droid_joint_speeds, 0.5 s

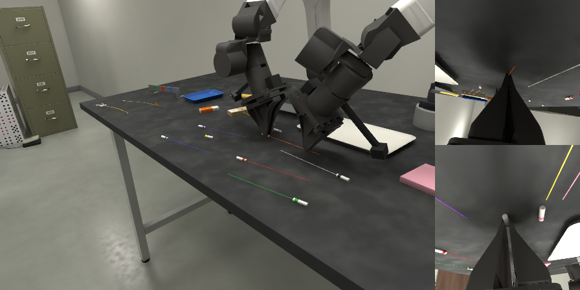R joints 12 14 114 52 64 -86, 358 -200 864, -8 44 -90, -99 -14 2, 5. L joints 47 25 105 14 68 -27, 340 -74 863, 8 -65 -75, 99 14 -2, 0. Camera 767 356 1142, -40 -82 -41, -88 47 -8

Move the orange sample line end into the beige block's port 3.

[-0.01, 0.00, 0.00, 0.00, -0.01, 0.00, 0.94, -0.02, -0.03, 0.04, 0.02, -0.01, 0.00, 1.00]
